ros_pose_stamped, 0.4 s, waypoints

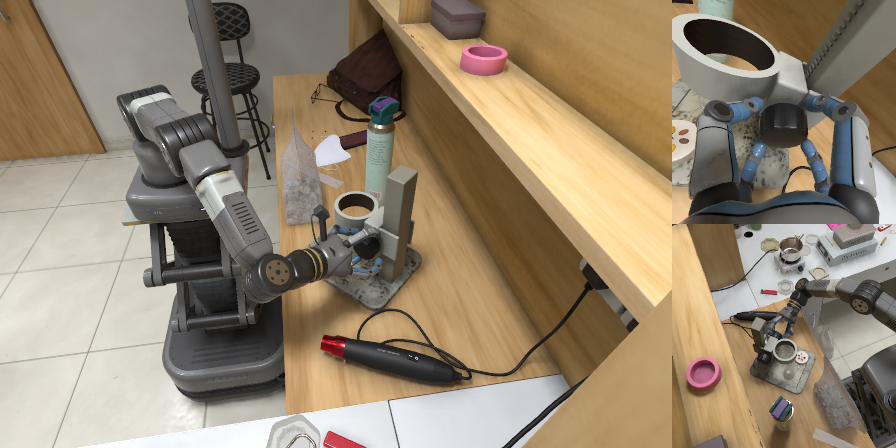R 354 431 130, -50 79 -34, 86 42 -29, 63, tips 0 -38 123, 38 0 123, 0 38 123, -38 0 123. Camera 860 313 674, -73 9 -68, 14 99 -2
pose: {position: {x: 0.3543, y: 0.4311, z: 0.1304}, orientation: {x: -0.500, y: -0.648, z: -0.196, w: 0.541}}
gripper: {position: 0.0628}
thumb: {thumb_x: 0.0000, thumb_y: -0.0379, thumb_z: 0.1228}
index: {index_x: 0.0383, index_y: 0.0000, index_z: 0.1229}
middle: {middle_x: 0.0000, middle_y: 0.0383, middle_z: 0.1234}
ring: {ring_x: -0.0383, ring_y: 0.0000, ring_z: 0.1232}

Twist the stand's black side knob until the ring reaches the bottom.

pose: {position: {x: 0.3543, y: 0.4308, z: 0.1309}, orientation: {x: -0.500, y: -0.647, z: -0.196, w: 0.541}}
gripper: {position: 0.0563}
thumb: {thumb_x: 0.0000, thumb_y: -0.0344, thumb_z: 0.1228}
index: {index_x: 0.0343, index_y: 0.0000, index_z: 0.1229}
middle: {middle_x: 0.0000, middle_y: 0.0338, middle_z: 0.1234}
ring: {ring_x: -0.0338, ring_y: 0.0000, ring_z: 0.1232}
